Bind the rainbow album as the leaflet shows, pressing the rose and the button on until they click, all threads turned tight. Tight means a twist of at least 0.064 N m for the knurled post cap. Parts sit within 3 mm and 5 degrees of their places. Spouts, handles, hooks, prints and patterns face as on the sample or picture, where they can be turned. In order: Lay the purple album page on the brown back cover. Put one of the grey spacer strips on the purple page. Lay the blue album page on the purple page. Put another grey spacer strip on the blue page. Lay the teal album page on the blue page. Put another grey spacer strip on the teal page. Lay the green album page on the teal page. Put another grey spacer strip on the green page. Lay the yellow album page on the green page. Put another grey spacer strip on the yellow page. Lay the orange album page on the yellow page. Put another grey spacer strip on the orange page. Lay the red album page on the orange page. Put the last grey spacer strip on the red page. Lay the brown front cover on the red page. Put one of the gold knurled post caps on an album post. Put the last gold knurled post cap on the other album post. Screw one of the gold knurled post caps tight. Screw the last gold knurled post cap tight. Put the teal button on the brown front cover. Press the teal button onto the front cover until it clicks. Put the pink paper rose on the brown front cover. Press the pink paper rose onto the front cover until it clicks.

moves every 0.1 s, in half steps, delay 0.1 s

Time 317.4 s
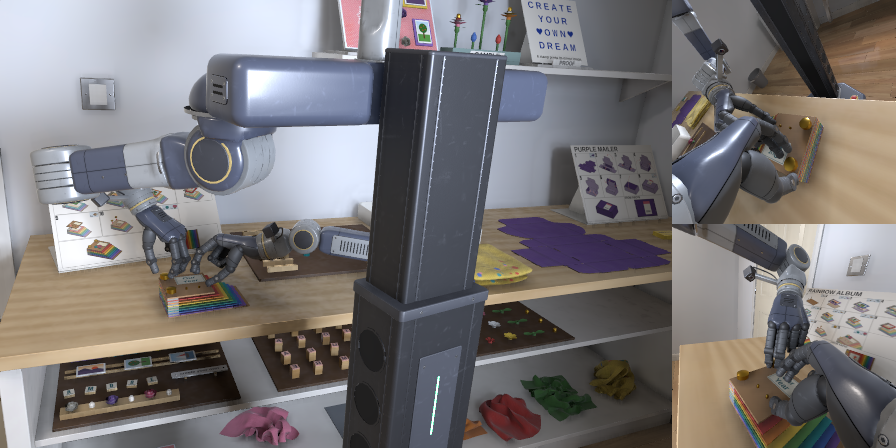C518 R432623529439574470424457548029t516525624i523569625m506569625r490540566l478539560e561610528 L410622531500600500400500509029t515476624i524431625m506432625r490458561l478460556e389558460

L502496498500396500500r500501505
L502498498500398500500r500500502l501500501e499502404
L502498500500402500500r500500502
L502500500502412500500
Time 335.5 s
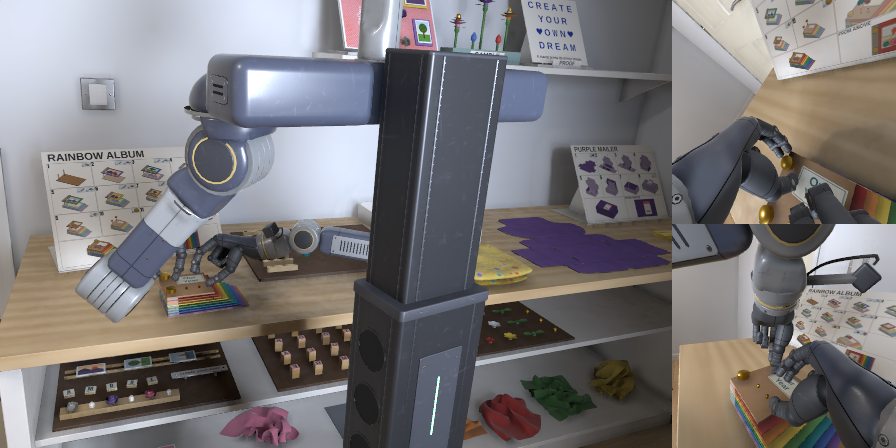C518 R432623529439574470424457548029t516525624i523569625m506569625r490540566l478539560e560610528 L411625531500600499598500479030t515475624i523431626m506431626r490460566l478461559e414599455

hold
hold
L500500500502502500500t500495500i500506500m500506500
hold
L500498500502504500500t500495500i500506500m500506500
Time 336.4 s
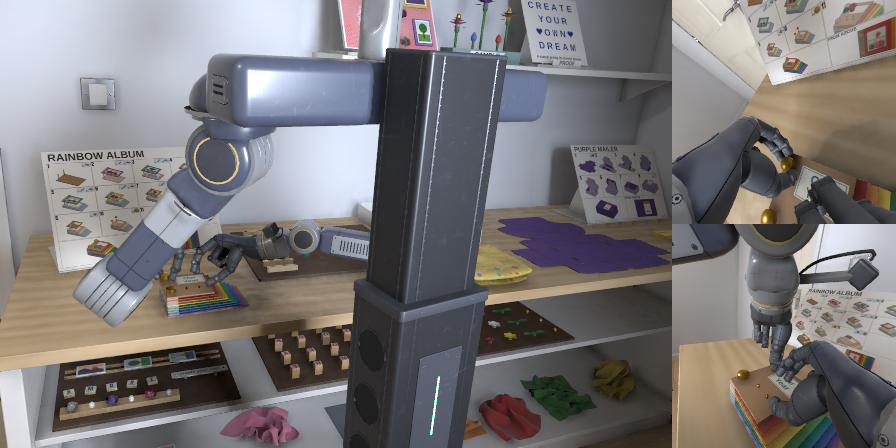C518 R432623529439574470424457548029t516525624i523569625m506569625r490540566l478539560e560610528 L411625531500600500594500465016t515469624i523438626m507438625r490460566l479461559e413598451

L500500500500566500500t501487497i499507498m499507497e482484435
Rt492487502 L500498500500580500500t501486496i499506498m499508497r500500497l501500497
L500498498500586500500t501483494i499507498m500508497r500500497l501500497e469460427
L500498498502586500500t501480492i499509497m500509496
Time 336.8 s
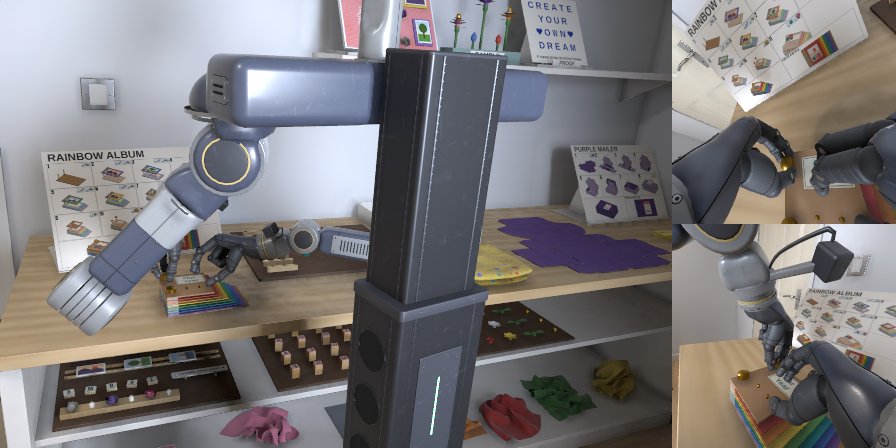C518 R432623529439574470424457548028t515525625i523569625m506569625r490540566l478539560e560610528 L411625531500600500559500419012t516467624i523440625m506440625r490460562l479461556e408593436

L500498500502582500500t501478491i499510496m500510495r500500497l500500498
Rt493486500 L500498500500576500500t500481493i498509497m500510496l500500498
L500498500500570500500t500483494i498508497m500509496r500499497
L500498500500566498500t499486495i498506498m500507497l500499498
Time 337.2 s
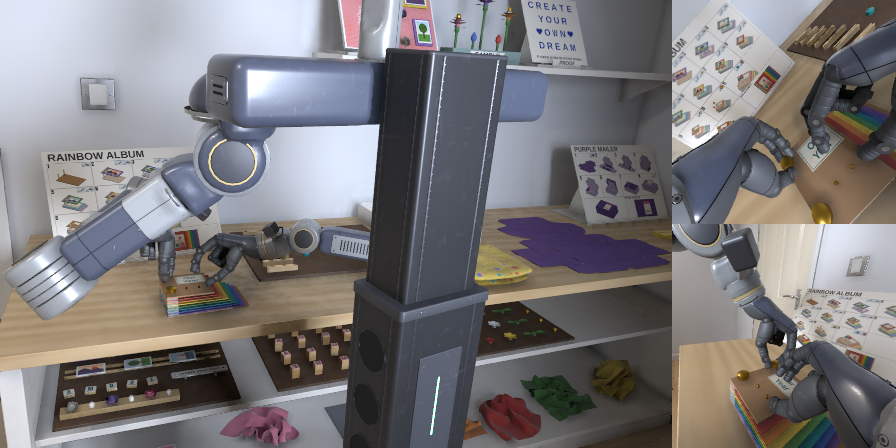C518 R432623529439574470424457548029t516525625i523569625m506569625r490540566l478539560e560610528 L411625531499600500504500400012t516467624i523441625m506440625r490460559l479461553e400581428

Rt493486500 L500498500500566500500t499485495
L500498500500568500500t499483494i499508497m500508497r499499499
L500498500500572500500l500499499
L500498500500576500500r500499499
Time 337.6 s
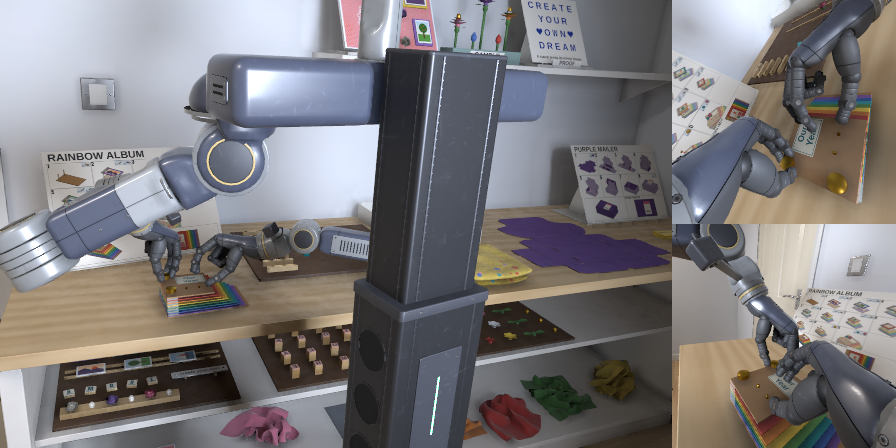C518 R432623529439574470424457548029t516525624i523569625m506569625r490540566l478539560e560610528 L410625531500600500454500411012t516467624i524440625m506440625r490459557l479460552e395574432

Rt493485500 L500498502500578500500r500499499l500499499e483486558
L500498502500582500500
L500498502500588500500
L502498500498596500500e489472597
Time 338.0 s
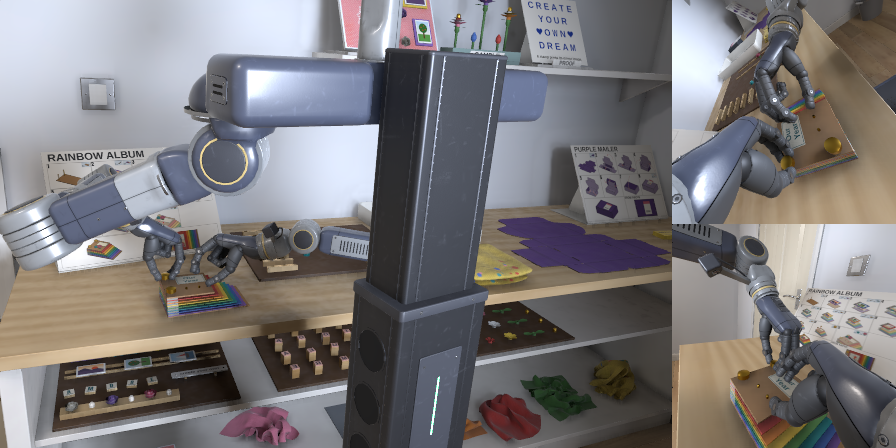C518 R432623529439574470424457548029t516525624i523569625m506569625r490540566l478539560e560610528 L410625531500600501415501447012t516467623i524440625m506440625r490458556l478459551e393572442

Rt493486501 L502498500498600502500
L502498502498604502500e506468610
L502498500498608502500
L502498500498606502500e521466600
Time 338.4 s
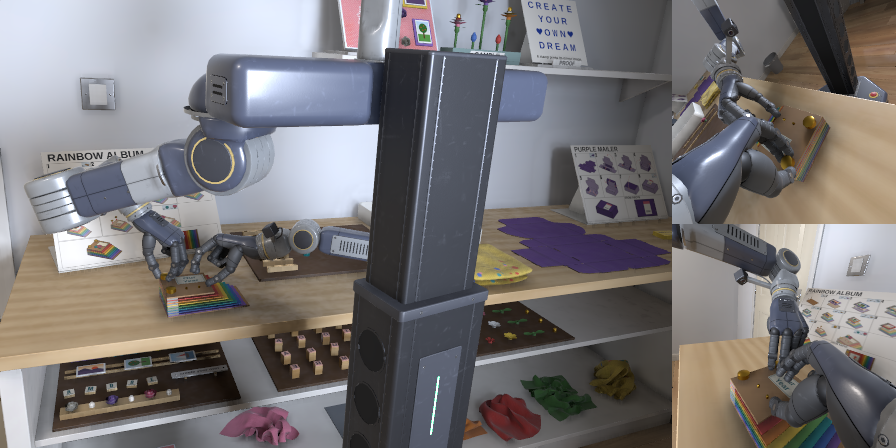C518 R432623529439574470424457548029t516525624i523569625m506569625r490540566l478539560e560610528 L410625532500600501402500521012t515466623i524440625m506439625r490458556l478459551e392566463

L502498500498598502500
L502498500498580502500
Rt493487501 L502498500498558502500e516484543
L502498500498532502500
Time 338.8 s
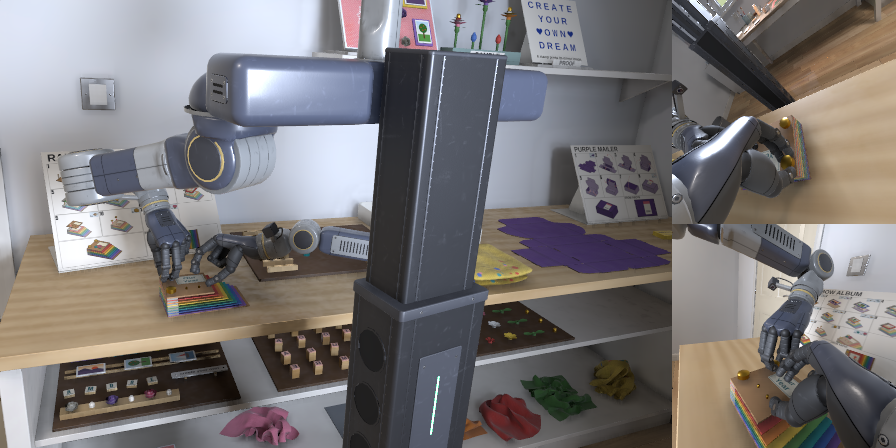C518 R432623529439574470424457548029t516525624i523569625m506569625r490540566l478539560e560610528 L410625532501600501439499579012t515466623i524440625m506439625r490458556l478459551e397559482

hold
hold
Rt493487502 L502498498498498502500t500488496i499506498m500506497r500499500
L502498498498496502500t500496499i499502499m500502499r500499500
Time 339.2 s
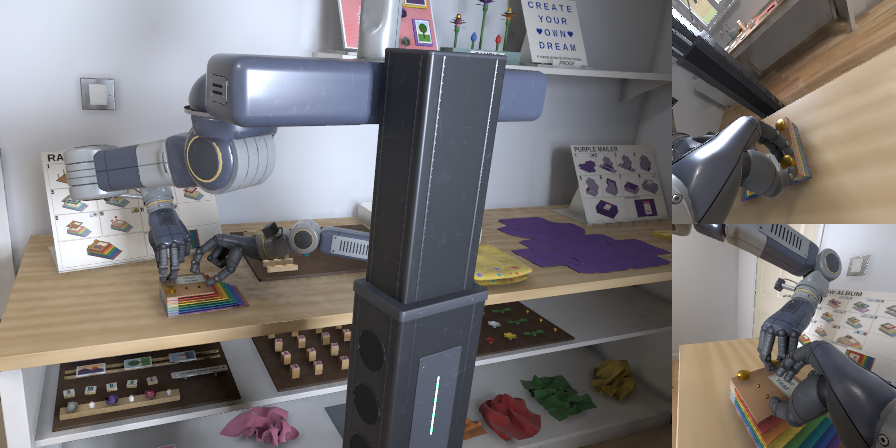C518 R432623529439574470424457548029t516525624i523569625m506569625r490540566l478539560e560610528 L410625532500600501443499582012t515466623i524440625m506439625r490458556l478459551e397559483

L502498498498490500500t500501500i500499500m500499500r500501500
L502496498500480500500t500502500i500498500m500498500r500501500
L502494498500462500500t500503500i500497500m500497500
L502492498500444500500t500503500i500496500m500496500e485508465
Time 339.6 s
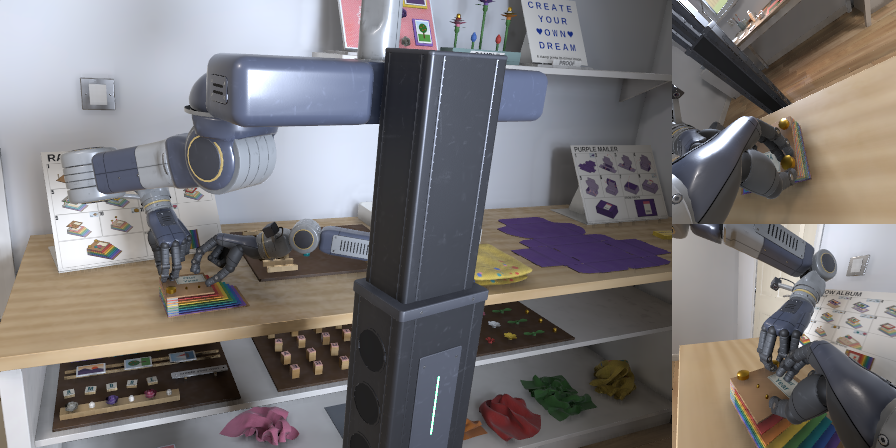C518 R432623529439574470424457548029t516525625i523569625m506569625r490540566l478539560e561610528 L410625532500600501433500574017t515469624i524438625m506437625r490458556l478459551e397560481

L500490498500420500500t500506500i500494500m500494500r500500503l500501501e479512442
Rt492486500 L500488498500402500500r500501504l501502505e476522418
L500490498500394500500r500501507l500501504e481528403
L500492498500392500500l500501503e488530395
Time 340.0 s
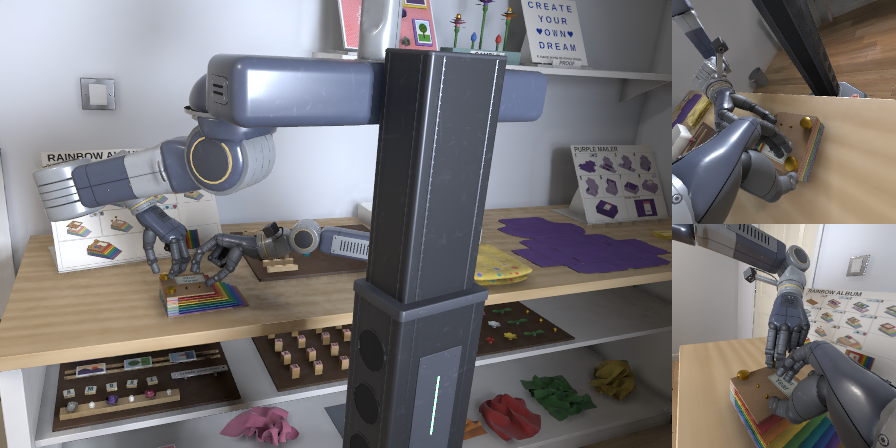C518 R432623529439574470424457548028t516525625i523569625m506569625r490540566l478539560e560610528 L410623532499600500402499519028t515475624i524432625m506431625r490459559l479460554e392563468

Rt493485500 L502494498500392498500r500501504l500501505e498530392
L502498498500392498500r500500502
L502500498500396500500r500500502e513522402
L502498498500400500500
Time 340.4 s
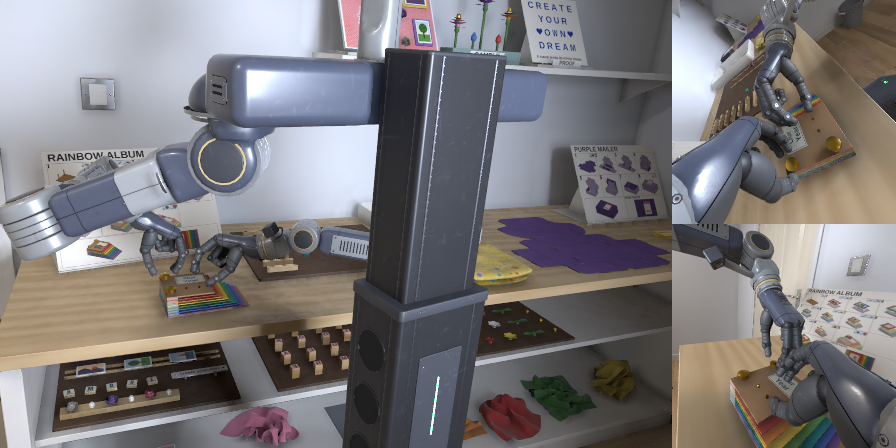C518 R432623529439574470424457548029t516525624i523569625m506569625r490540566l478539560e560610528 L410622531499600500426499433030t515476624i524431625m506431625r490460565l478461559e392570440

L502498500500406500500r500500501
Rt493486501 L504500500502412500500e520518454
L504500500502416500500e527538469
L504500500500416498500
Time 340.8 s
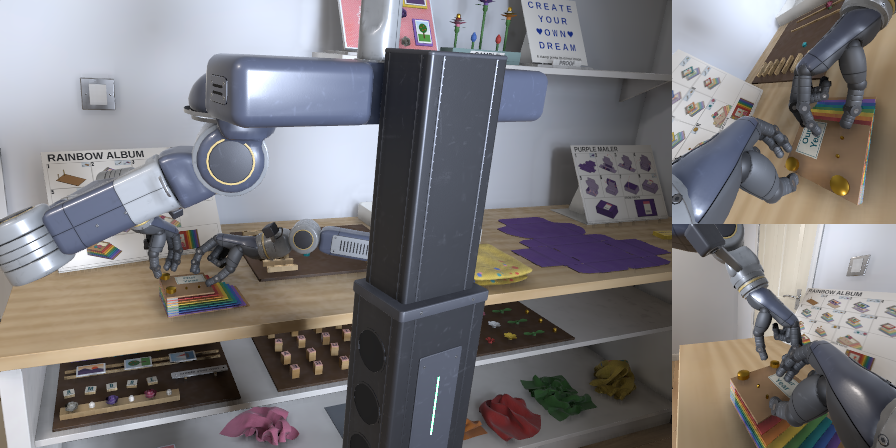C518 R432623529439574470424457548029t516525624i523569625m506569625r490540566l478539560e560610528 L410622531500600500485500401030t515476624i524431625m506431625r490460566l478461559e397575429

L502500502500416500500
L500498502500414500500
L500504500500408500500
L498510500498402500500
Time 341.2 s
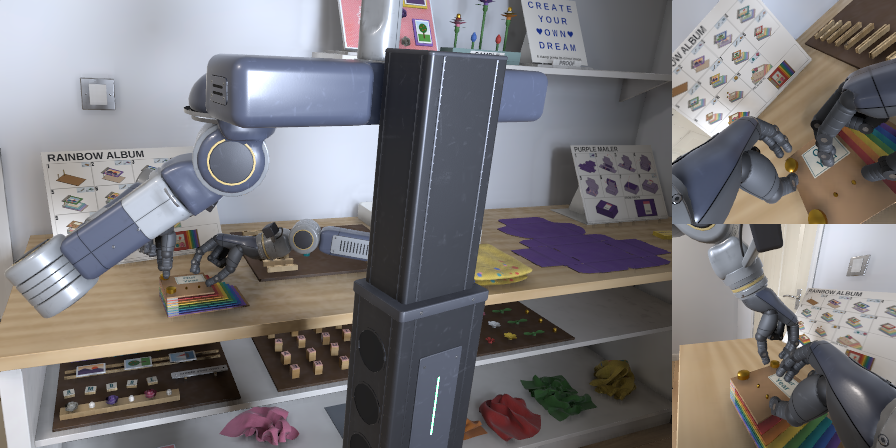C518 R432623529439574470424457548029t516525624i523569625m506569625r490540566l478539560e560610528 L411622531501600501550500413030t515476624i524431625m506431625r490460566l478461559e404588433

L498512500498400500500
L500512500498404502500e532538591
L502512500498420502500e523522580
L502508498498442500500e518512561
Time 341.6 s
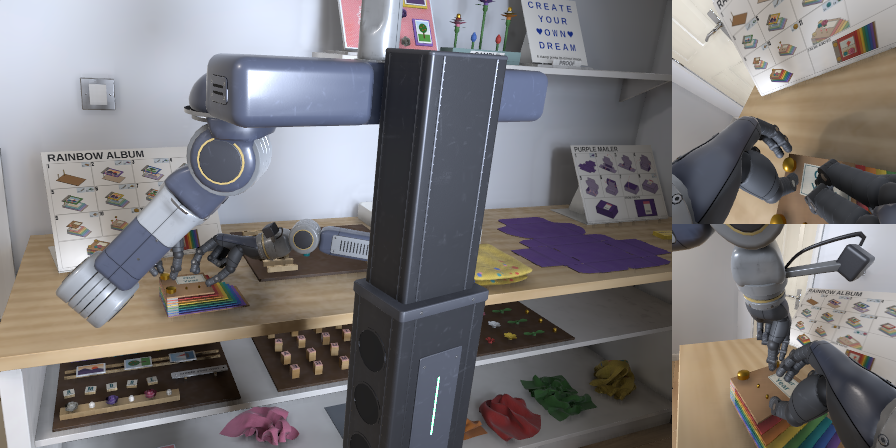C518 R432623529439574470424457548029t516525624i523569625m506569625r490540566l478539560e560610528 L411624532500600502594500465030t515476624i524431625m506431625r490460566l478461559e411597451

L502504498498468500500
hold
L500500498498498500500
Rt492487501 L500500498
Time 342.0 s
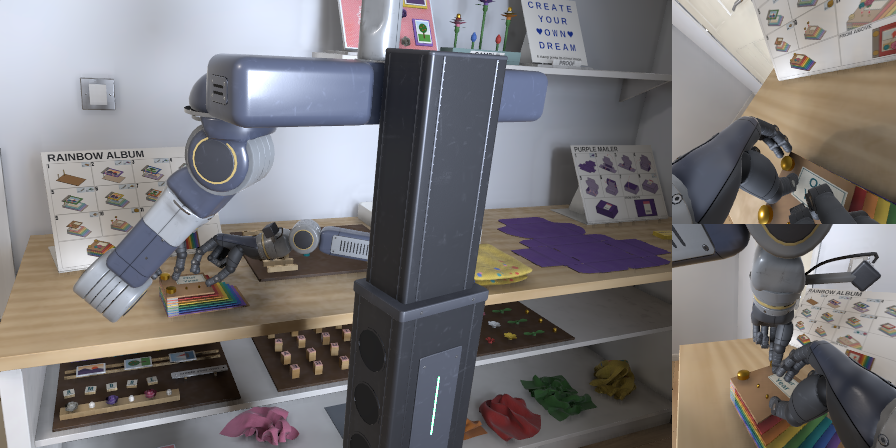C518 R432623529439574470424457548029t516525624i523569625m506569625r490540566l478539560e560610528 L411625532500600501598500479030t515476624i524431625m506431625r490460566l478461559e413598455

Lt500498500i499502500m500503500
L502500500500502500500t500491500i499504500m500505500
L500500500500504500500t500494500
L500500500500506500500t500497500i500504500m500505500
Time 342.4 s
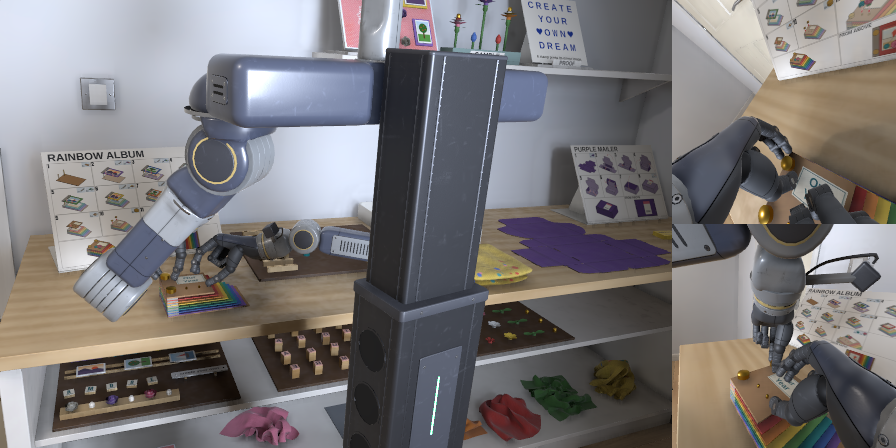C518 R432623529439574470424457548029t516525624i523569625m506569625r490540566l478539560e560610528 L411625532500600500598500479022t515471624i523434625m506434625r490460566l478461559e413598455

L500500500500510500500t500503500i500504500m500504500
L500500498500516500500i500504500
L502500498500526500500t500497499i500501500m500502499
L502498500500544500500t501484496i499505498m500507497r500500498l501499498e486490457
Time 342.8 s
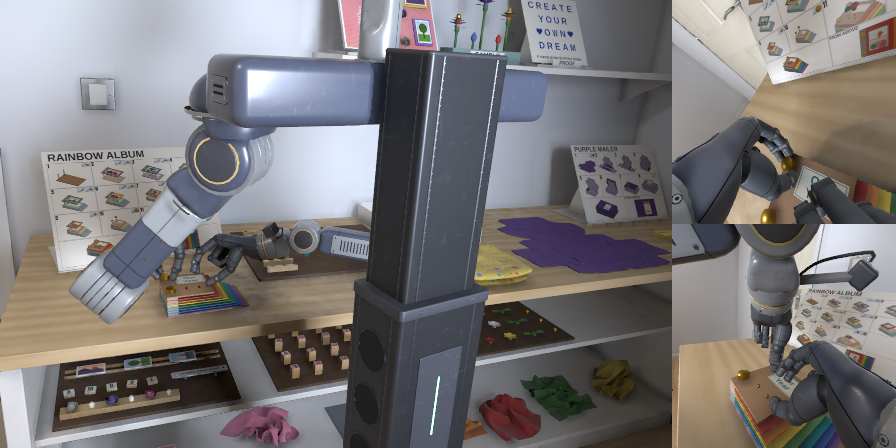C518 R432623529439574470424457548029t516525624i523569625m506569625r490540566l478539560e560610528 L411625532500600500594500466018t515471624i523438625m506438625r490460566l478461559e412597451

L500498500500564500500t503473491i498510496m499512494r500500497l501499497
L500498498500578500500t503473489i498512495m499513493e473470424
Rt492486501 L500498498502586500500t502473489m499514494r500500497l501500498
L498498500502586500500i499512496r500500497l500500498e466446433
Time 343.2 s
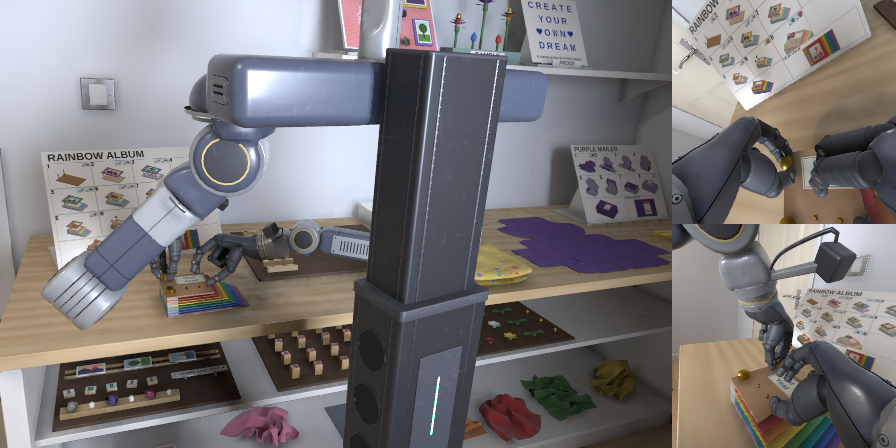C518 R432623529439574470424457548029t516525624i523569625m506569625r490540566l478539560e560610528 L411625531500600500561500420012t517466623i523440624m506440624r490460562l479460556e407591436

L500498500502582500500l500500498
Rt493486501 L500498500500574500500r500500497l500500498
L500498500500570500500t500476490i498510496m500512494l500499498
L500498500500568500500t499480493i498507498m500510496r500499497l500499498
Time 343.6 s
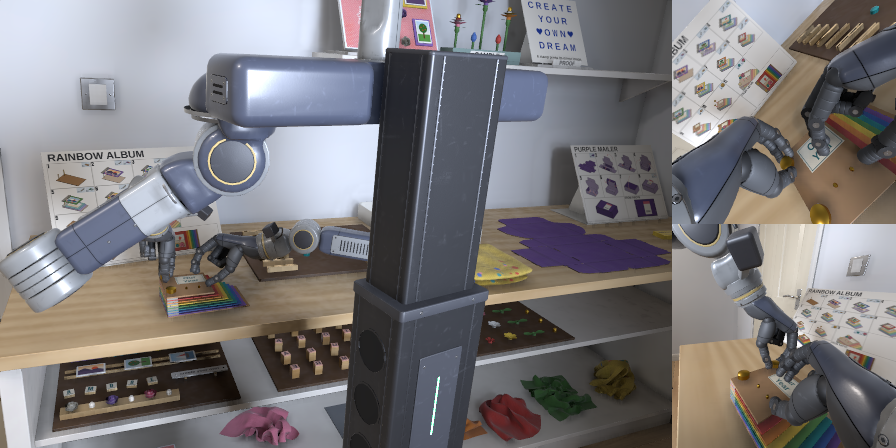C518 R432623529439574470424457548029t515525624i523569625m506569625r490540566l478539560e560610528 L411625531500600500506500400011t517467623i524440624m506440625r490460559l479460554e399578429

L498498500500564500500t499483494i499506498m500508496l500499498
L498498500500566500500m500509496l500499498
L500498500502570500500t498485495i499506498m500508497r499499499
L500498502502574500500t498483494i499507498m500509496r499499499l500499499
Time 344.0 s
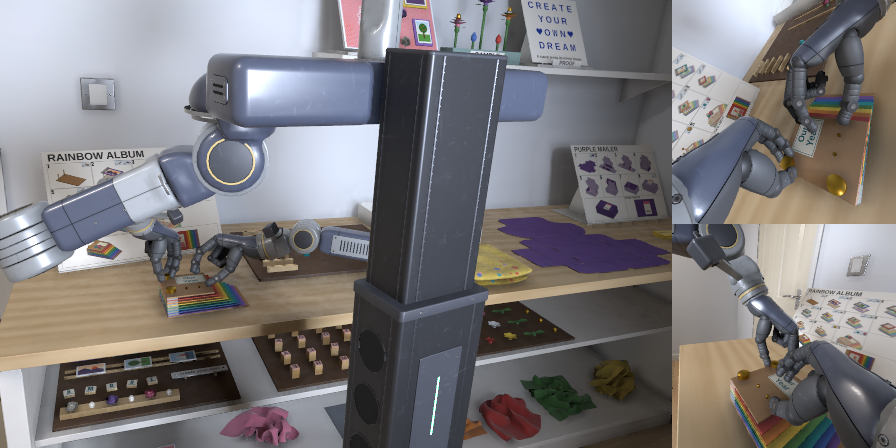C518 R432623529439574470424457548029t516525624i523569625m506569625r490540566l478539560e560610528 L410625531500600500457500410012t516467624i524440625m506440625r490459557l478459551e394571432

L500498502500578500500t499481493i498508497m499510495
L500498502500582500500t499480492r500499499
L500498502500588500500m499511495e486482584
L500498502498594500500t499477491i499509497m500512495
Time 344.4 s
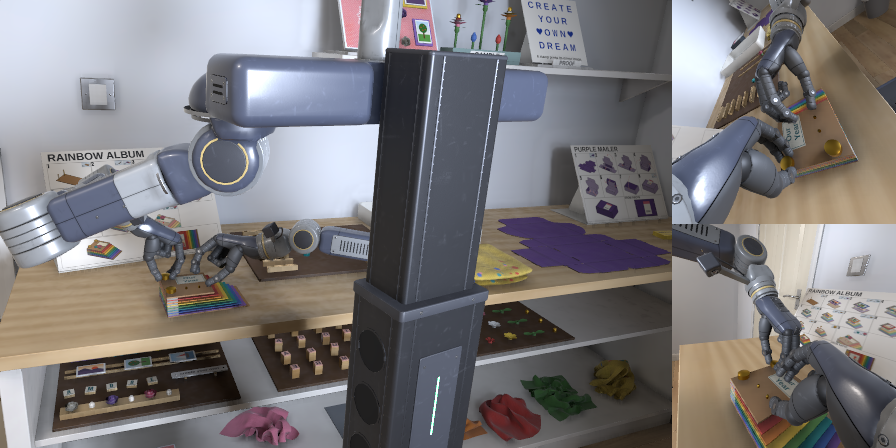C518 R432623529439574470424457548029t515525624i523569625m506569625r490540566l478539560e560610528 L410625531500600501412500452012t516467623i523440625m505440625r490457556l478458551e391569446

L500498502498600500500t500475490i499511496m500513494e498472607
L502498502500606500500
L502498502500610502500t499476490e514466611
Rt493486501 L504498502498606502500t499478491i498510496m500512494
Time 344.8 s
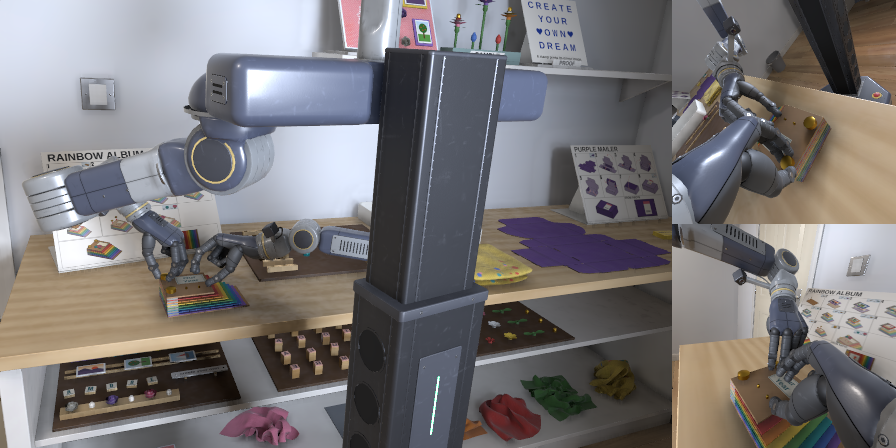C518 R432623529439574470424457548029t515525624i523569625m506569625r490540566l478539560e560610528 L410625532501600501402500519012t516466623i524440624m506439625r490457556l478458551e392565463

L504498502498600502500t498480492i498509497
L502498500498582502500t498481492i498508497m499511495e522476564
L502498500498560502500t498483494i498507498m499510496
L502498500498534502500
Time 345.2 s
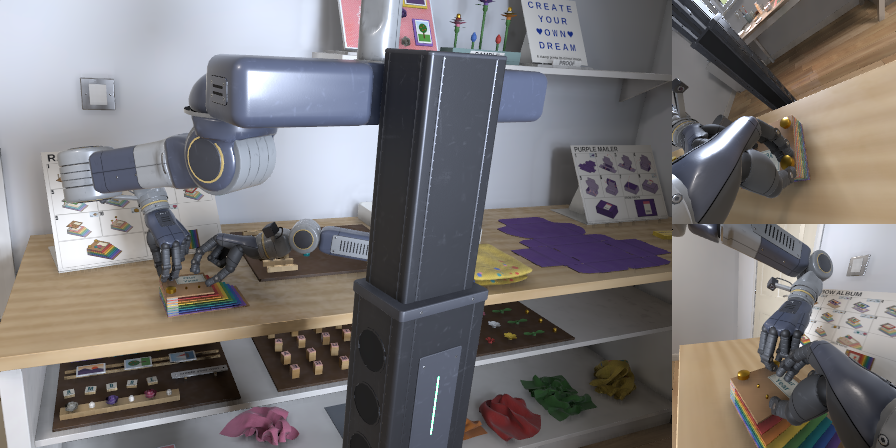C518 R432623529439574470424457548029t516525624i523569625m506569625r490540566l478539560e560611528 L410625532500600501438499579012t516466623i523440625m506439625r490457556l478458551e397558482

Rt493485501 Lt499481493i499508497m500511495
L504498500498504500500t498483494i499508497
hold
Lt498480492i498508497
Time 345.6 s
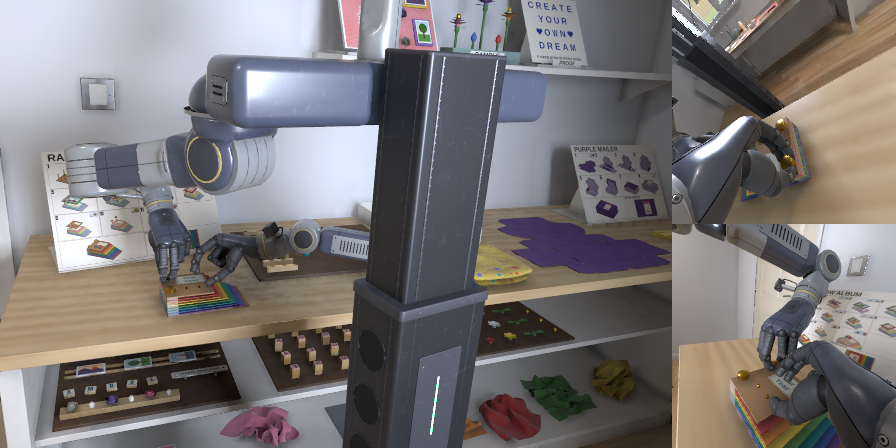C518 R432623529439574470424457548029t516525625i523569625m506569625r490540566l478539560e560611528 L410625532501600501443500582012t516467623i524440624m507439625r490457556l478458551e397558483

Lt499484494i499506498m499509496
L502498498500498502500t499494498i500502499m500504498
L504498498500496502500t500501500i500499500m500499500
Rt493485500 L504498500498490502500t500502500i500498500m500498500
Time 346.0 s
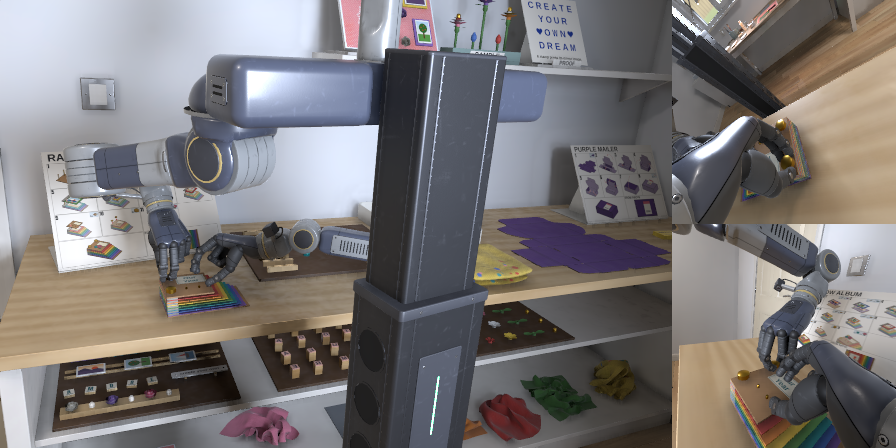C518 R432623529439574470424457548029t516525625i523569625m506569625r490540566l478539560e560611528 L410625532500600501442499581014t515468624i524439625m507438625r490457556l478458551e397558483

L502498500498482500500t500503500i500497500m500497500
L502496498500464500500t500504500i500496500m500496500
L500492498500444500500t500505500i500494500m500494500r500502503l500501501e485508465
L500488498500422500500t500505501r500502506l501502505e479510444
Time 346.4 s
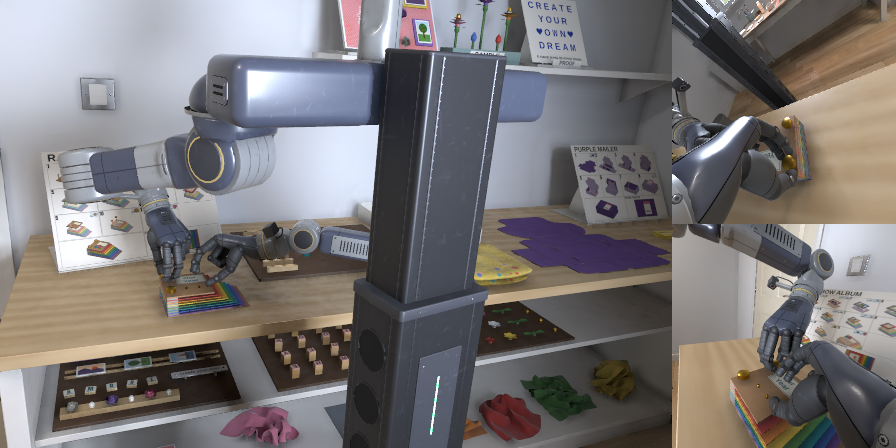C518 R432623529439574470424457548029t516525624i523569625m506569625r490540566l478539560e560611528 L411625532500600501426500567022t516471624i524435625m507434625r490457556l478458551e396559480

L500486498500402500500i500497501r500502506l500502504e476520418
L502488496500394500500r500500503l500500504e479526400
L502492496500392500500r500500502l500501504e486528393
Rt493486501 L502496498500390500500r500500502l501501504e496528390
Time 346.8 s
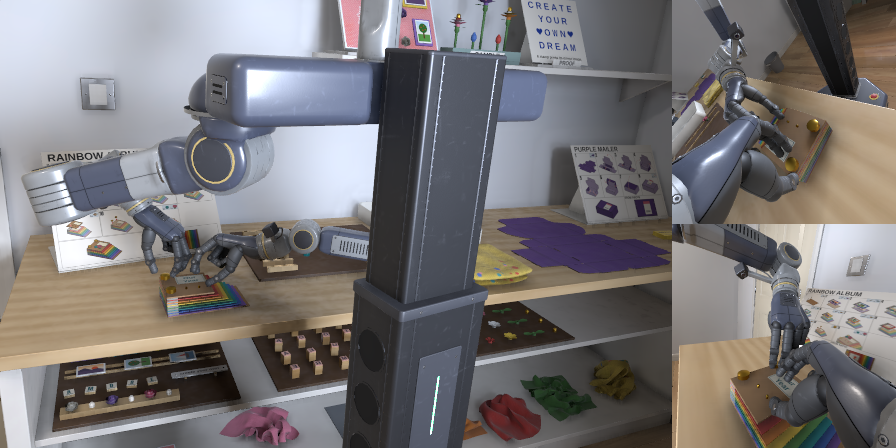C518 R432623529439574470424457548029t516525624i523569625m506569625r490540566l478539560e560610528 L410622532499600500401499489030t515476625i524431626m507430625r490460562l478460556e390564457

L502498500502390498500
L502500498502394498500r500500502e511520403
L502500498500400500500r500500502
L502500500500406500500r500500502
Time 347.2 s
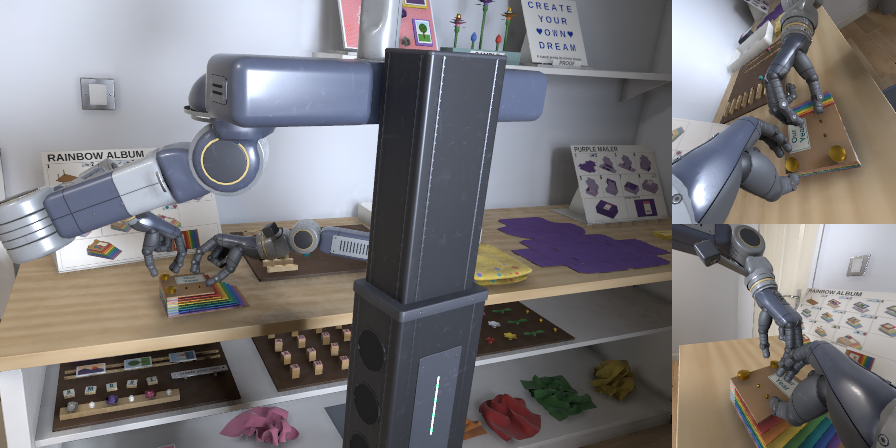C518 R432623529439574470424457548029t516525624i523569625m506569625r490540566l478539560e560610528 L410622531499600500440500420030t515476625i524431626m507430625r490460565l479461559e392568436

L504500500500412500500e518518454
L504498500500416498500e524534472
L502498502500418500500
L502500502500418500500
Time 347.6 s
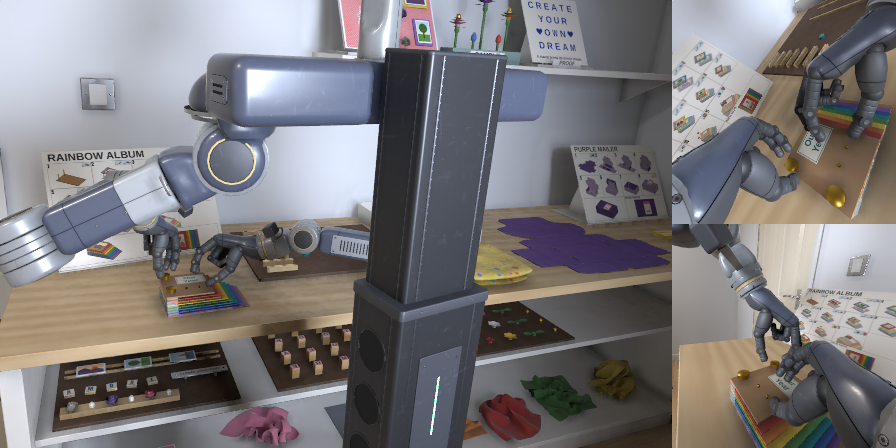C518 R432623529439574470424457548029t516525624i523569625m506569625r490540566l478539560e560610528 L411622531500600500501500400030t515476625i524431626m507430625r490460566l479461559e397574429

L500500500500416500500
Rt493486501 L498502500500410500500
L500508502500404502500
L500512500498402502500e534558583
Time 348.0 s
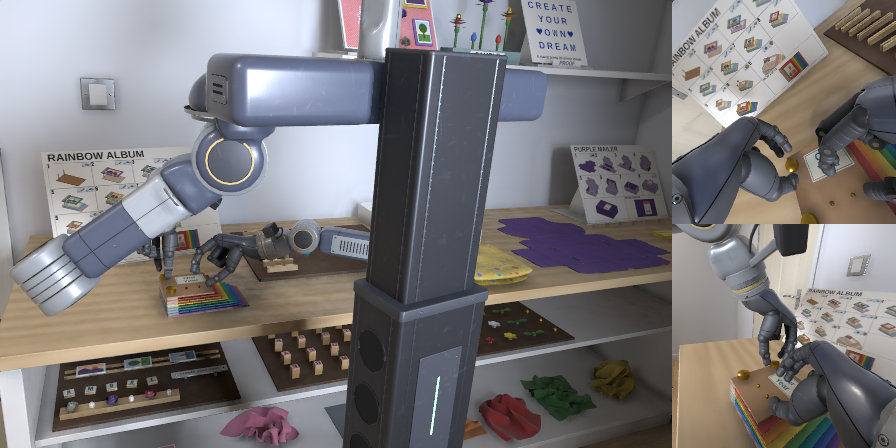C518 R432623529439574470424457548029t516525624i523569625m506569625r490540566l478539560e560610528 L411623532501600501563500423030t515476625i524431626m507430625r490460566l479461559e404588437

L500514500498402500500e523534592
L500512500498416500500e516518585
L502508498498438502500e516512565
L502504498498464500500
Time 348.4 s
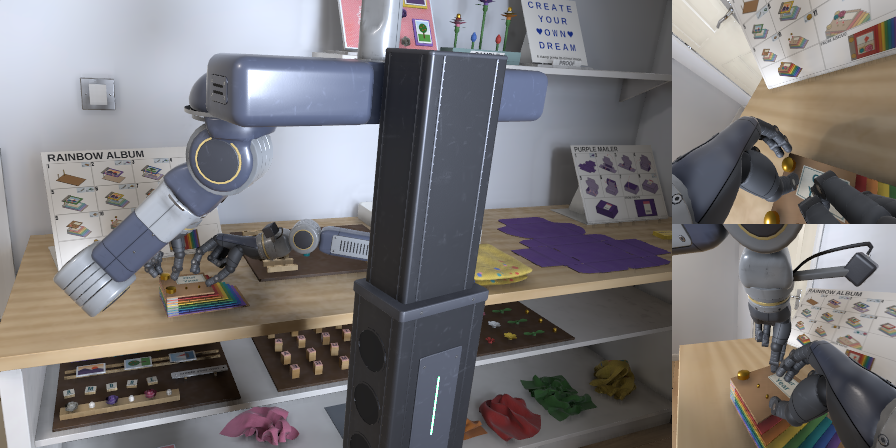C518 R432623529439574470424457548029t516525624i523569625m506569625r490540566l478539560e560610528 L411625532500600501597500474030t515476625i524431626m507430625r490460566l479461559e409594453

hold
hold
L500500498498502500500t500497500i500504500m499503500
L500500500498504500500t500494500i500506500m499505500
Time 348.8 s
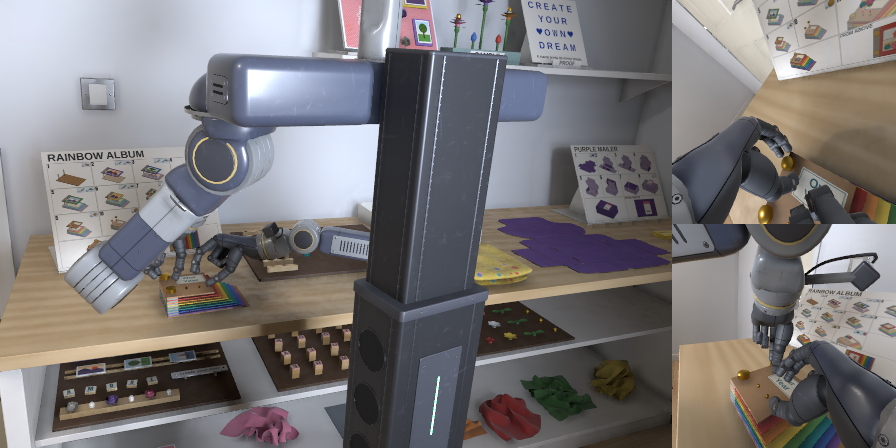C518 R432623529439574470424457548029t516525624i523569625m506569625r490540566l478539560e560610528 L411625532500600501598500479030t515476625i524431626m507431625r490460566l479461559e409594455

L502500500500508500500i500506500m500505500
L502500500500510500500t500495500i500505500m500505500
L502500500500516500500t500499500i500502500m500501500
L500500498500528500500t500492498i499505499m500504499r500500499
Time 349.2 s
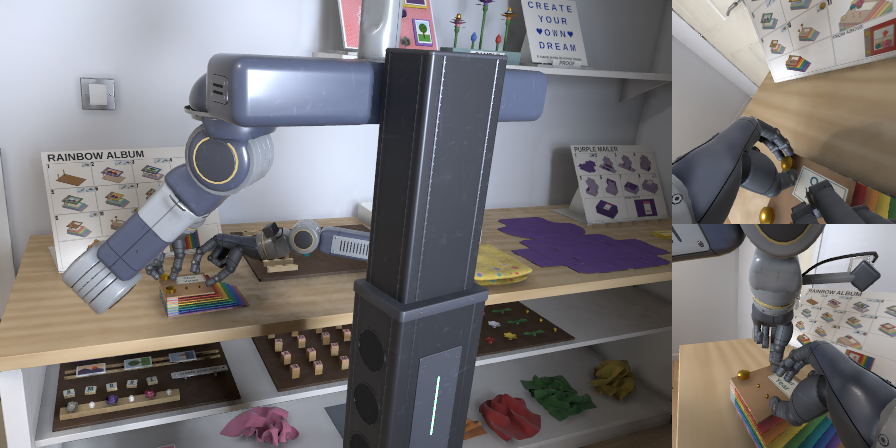C518 R432623529439574470424457548029t516525624i523569625m506569625r490540566l478539560e560610528 L411625532500600500596500471017t515470625i524438626m506437625r490460566l479461559e409594453

L500500498500548500500t501481494i498510497m500508497r500500497l500500498e483486451
L500500498500564500500t503472488i498514494m499513494l501500497
L500500498502578500500t502474489i498513495m499511495r500500497e473464424
L498498500502586500500t501478492i498511496m500509496r500500497l501499497
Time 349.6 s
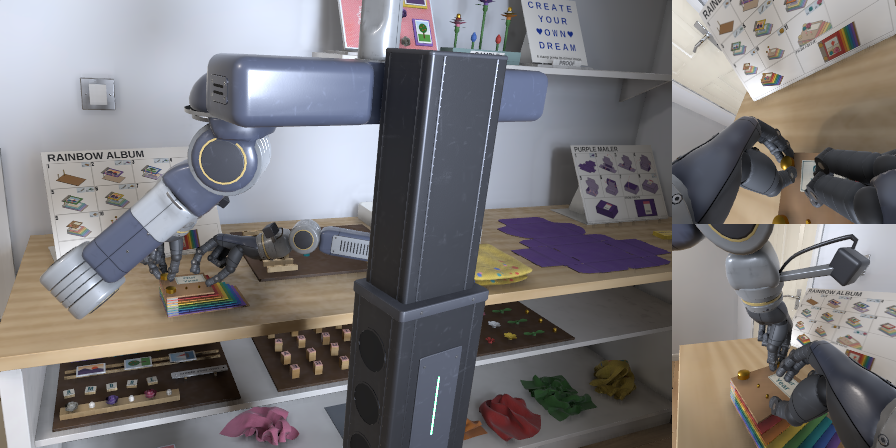C518 R432623529439574470424457548029t516525624i523569625m506569625r490540566l478539560e560610528 L411625532500600500572500431010t517466624i524441625m505440624r490460563l479461557e404589440

L498498500502584500500t499480493i498510497r500500497
L498498500502580500500t499481493i498510497m500508497r500500497l500500498e466434453
L500498500500574500500t498483494i498508497m500506497r500500497l500500498
L500498500500568500500t498487496i499506498m500505498l500500498
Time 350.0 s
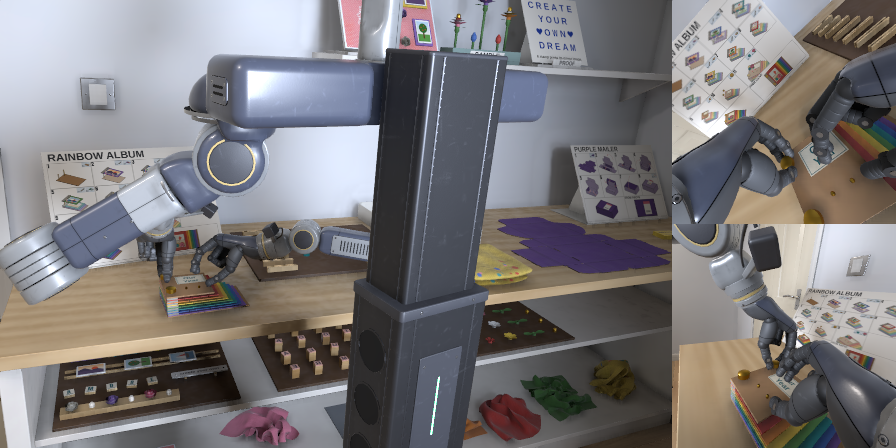C518 R432623529439574470424457548029t516525624i523569625m506569625r490540566l478539560e560610528 L411625531500600500526500403011t517466624i524441625m506440624r490460560l479460554e399579431

L500498500502564500500t497490497i499505499m500503499r500499498l500499498
L498498500502562500500t497494498i500503499m500502499r500499498l500499498
L498500502500564500500i499503499m500502499
L498500502500568500500t498495498r499498499l500499500
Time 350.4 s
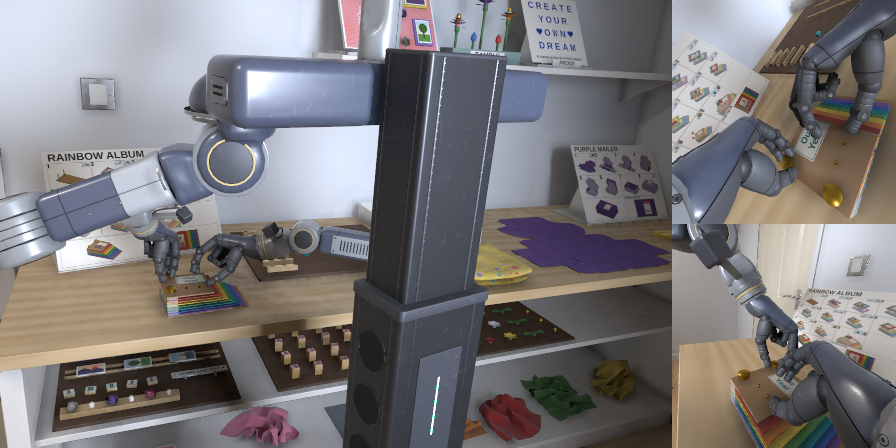C518 R432623529439574470424457548029t516525624i523569625m506569625r490540566l478539560e560611528 L411625531500600500472500404013t516467624i524440625m506439625r490459557l479459551e392566431

L498498502500574500500t498492498i499504499m500503499
L498498502500578500500t498486496i499506498m500505498
L500498502500584500500t499480493i498510497m500508497
L500498502500590500500t499482494l500500499e491490581
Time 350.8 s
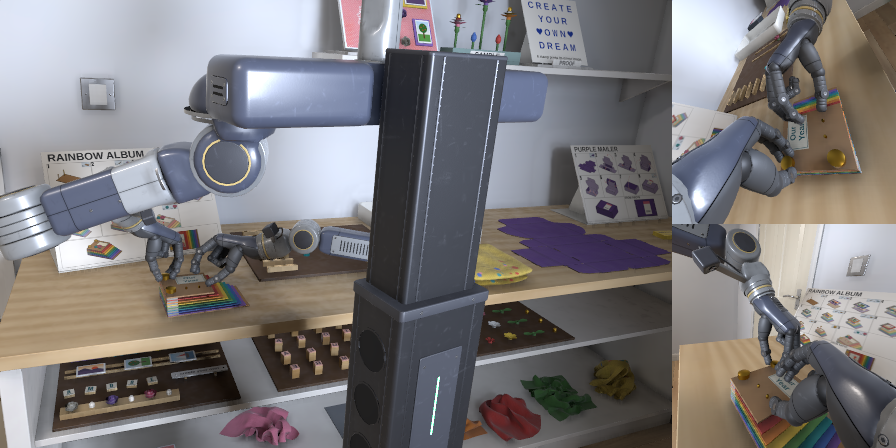C518 R432623529439574471424457548029t516525624i523569625m506569625r490540566l478539560e560611528 L410625531500600500423500436012t516467624i524440625m506439625r490458557l478459552e391567441

L500498502500596500500t499485494i498508497m500507497r500499499
L502498502500602500500t499487496i499507498m500505498e500478608
L502498502500608500500t498489497i499506498m500504498
L502498502500612502500t498490497e517468615
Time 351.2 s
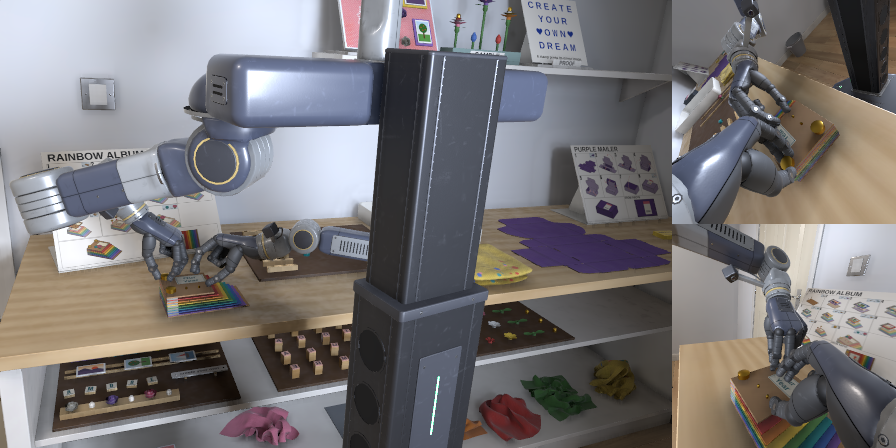C518 R432623529439574470424457548029t516525624i523569625m506569625r490540566l478539560e560610528 L410625532500600501400500508012t516467624i524440625m506439625r490457556l478459551e391563463

L502498502498610502500i499505498
L502498502498602502500t498492498i499504499m500503499
L502498502498582500500t498493498m500502499e526480566
L502498500498560500500t497492497
